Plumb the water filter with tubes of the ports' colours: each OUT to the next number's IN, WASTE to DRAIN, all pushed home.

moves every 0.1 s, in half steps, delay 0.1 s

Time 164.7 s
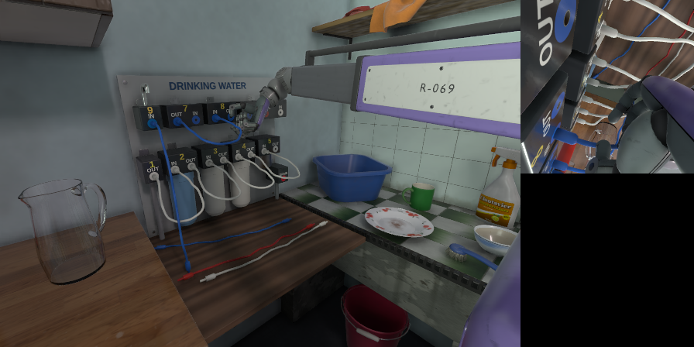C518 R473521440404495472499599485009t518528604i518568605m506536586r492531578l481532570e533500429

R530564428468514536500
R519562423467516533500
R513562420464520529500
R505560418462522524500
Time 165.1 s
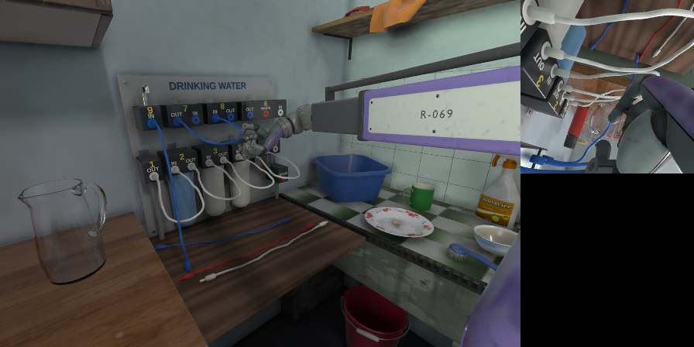C518 R479534425407466488472589464009t518528604i518568605m506536586r492531578l481532570e542524411

R497560417462522520500
R488560417461524517500
R483560419460526514500
R478560421458526509500
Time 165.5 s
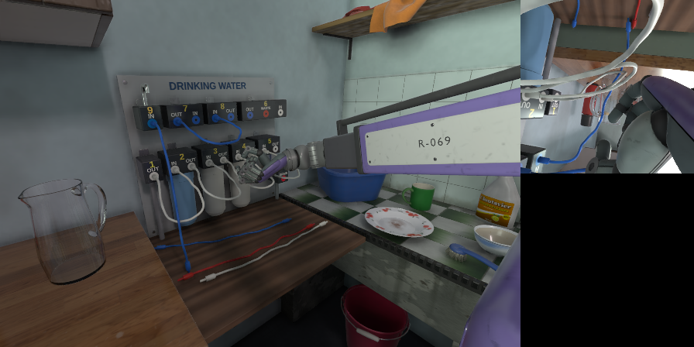C518 R478546410413453516452571448009t518528604i518568605m506536586r492531578l481532570e543542388

R473558425458526505500
R469558430457526502500
R464560435456526499500
R462562440457524497500
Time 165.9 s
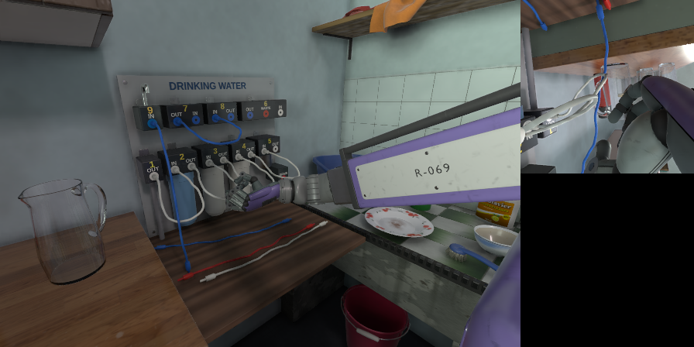C518 R472558396421459546439551440009t518528604i518568605m506536586r492531578l481532570e538551365

R458564443456524495500
R455564450457524493500
R452566456456522490500
R452568462455520488500
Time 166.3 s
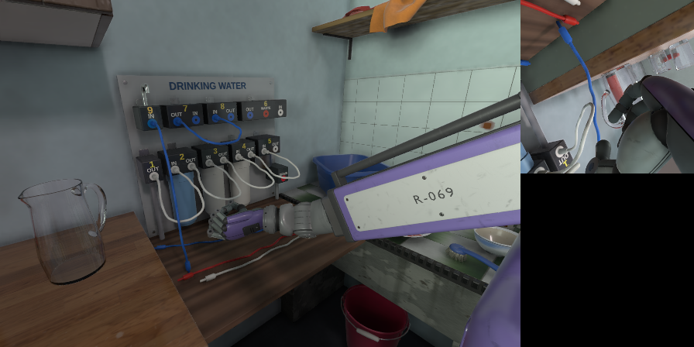C518 R463573386431480569429534439009t518528604i518568605m506536586r492531578l481532570e529557349

R449570467455520488500
R450570474458520487500
R454566485462518487500
R461554495468512489500
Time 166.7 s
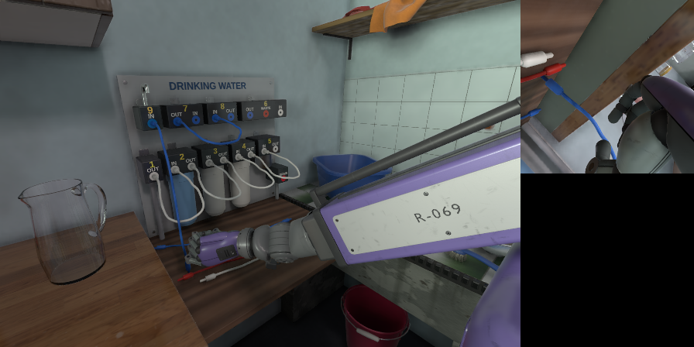C518 R452589380441509581422522441009t518528604i518568605m506536586r492531578l482532570e517561342

R471542502477508493500
R482526505486504496500
R492512503
hold
